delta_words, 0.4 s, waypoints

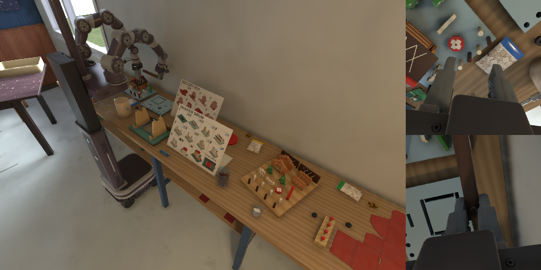R -366 803 1689, -23 95 21, 65 -1 76, 15. L -542 780 1659, -1 100 -1, -7 -1 -100, 42. Base. Camera 993, 0 65 76, 100 0 0

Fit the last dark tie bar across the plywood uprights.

R right 4 down 16 near 69 tipaway 0 close 15 L right 77 away 29 cw 31 close 1
